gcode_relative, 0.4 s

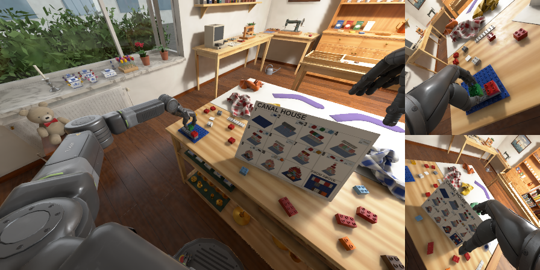R 469 -182 434, 0 0 -100, 99 17 0, 96, tips 15 -12 123, 21 106 124, 4 106 125, -13 107 122, -28 104 102. L 607 363 73, 0 0 -100, -95 30 0, 25, tips 14 -24 124, 24 -64 126, 7 -65 125, -11 -43 56, -22 -41 51. Base. Head 25 42. Camera 93 36 593, 64 31 -70, 42 -91 -2

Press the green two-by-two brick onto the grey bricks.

T2 G91 G1 X-0.8 Y-2.4 Z-3.0 A0.0 B0.0 C0.0 S10.5
